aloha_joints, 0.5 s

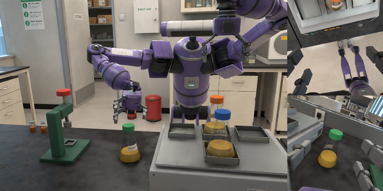R joints 83 101 -82 139 -24 -52 -67, 611 -249 1040, 97 17 -17, 19 -98 8, 104. L joints 153 68 -93 91 -57 101 -124, 548 116 1249, 0 0 -100, 0 -100 0, 128. Torso joints 407. Camera 1524 -11 1390, -94 -19 -27, -18 98 -3
[2.668, 1.190, -1.615, 1.593, -0.991, 1.770, -2.166, 1.00, 1.457, 1.771, -1.430, 2.420, -0.423, -0.914, -1.166, 0.81, 0.407]

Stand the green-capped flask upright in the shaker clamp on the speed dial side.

[2.668, 1.190, -1.615, 1.594, -0.991, 1.770, -2.166, 1.00, 1.477, 1.586, -1.400, 2.194, -0.381, -0.854, -1.209, 0.65, 0.407]
